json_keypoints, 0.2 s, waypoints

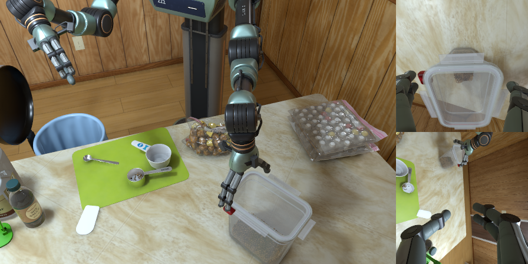R 716 -1 453, 35 77 -53, 40 39 83, 40, tips 0 -30 145, 12 28 146, -12 28 146. L 671 507 209, 7 19 -98, -93 36 0, 126, tips 0 88 137, 12 -87 139, -12 -86 139. Camera 1221 633 974, -63 -32 -71, -45 89 0
{"right": {"points": [674.5, -93.8, 516.8, 704.3, -13.0, 427.9, 728.2, 10.7, 477.9], "thumb": [0.0, -29.5, 144.9], "index": [11.5, 27.6, 146.3], "middle": [-11.5, 28.0, 146.3]}, "left": {"points": [661.8, 483.9, 326.6, 602.4, 533.0, 209.1, 738.9, 480.9, 209.2], "thumb": [0.0, 88.3, 137.2], "index": [11.5, -87.1, 138.7], "middle": [-11.5, -86.4, 139.0]}}

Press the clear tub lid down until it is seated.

{"right": {"points": [674.4, -94.0, 516.8, 704.2, -13.2, 428.0, 728.1, 10.5, 478.0], "thumb": [0.0, -29.3, 144.9], "index": [11.5, 27.9, 145.9], "middle": [-11.5, 28.1, 146.2]}, "left": {"points": [662.0, 484.3, 333.5, 602.7, 533.4, 216.0, 739.1, 481.3, 216.1], "thumb": [0.0, 87.7, 137.7], "index": [11.5, -87.1, 138.4], "middle": [-11.5, -86.3, 139.1]}}
